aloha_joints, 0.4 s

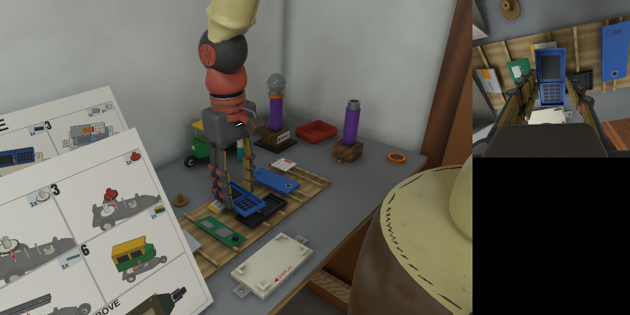R joints -15 16 33 108 -2 24 15, 463 110 72, -4 -3 -100, 4 -100 3, 51. Torso joints 257. Camera -45 452 492, 72 -49 -49, -58 -82 -3
[-0.258, 0.278, 0.582, 1.892, -0.043, 0.427, 0.259, 0.39, 0.257]

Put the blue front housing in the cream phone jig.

[-0.320, 0.210, 0.611, 1.999, -0.039, 0.388, -0.363, 0.34, 0.257]
